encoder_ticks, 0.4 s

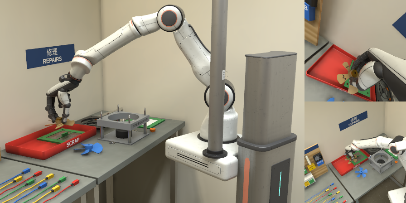R joints -39 27 94 -36 30 34, 622 420 133, 0 -1 -100, 95 32 0, 26, tips 21 43 176, 34 90 178, 8 90 177, -14 61 79, -31 60 73. Torso joints 539. Base. Camera -953 1188 605, 75 -62 -23, -64 -77 0
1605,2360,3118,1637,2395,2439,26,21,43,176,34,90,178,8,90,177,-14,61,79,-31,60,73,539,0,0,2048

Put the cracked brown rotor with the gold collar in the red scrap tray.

1554,2505,2957,1591,2427,2504,11,23,60,171,33,81,175,8,82,174,-14,61,79,-30,59,73,539,0,0,2048
